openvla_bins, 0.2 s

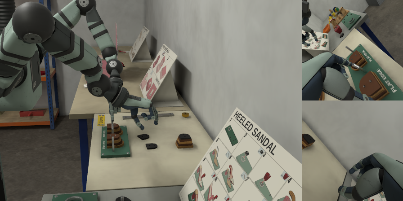R -8 75 1044, 32 89 32, 94 -34 2, 20, tips 13 17 104, 13 62 105, 5 36 62, -9 34 56. L -156 59 1314, -7 96 26, -19 -27 94, 54, tips 12 5 104, 12 -86 105, 5 -37 62, -9 -34 56. Base. Camera 553, 1 -95 -31

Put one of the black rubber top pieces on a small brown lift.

128 128 128 128 128 128 63 128 128 128 128 128 128 128 128 128 128 128 128 155 144 131 131 108 118 125 128 124 123 128 133 123 128 128 128 128 128 128 128 128 128
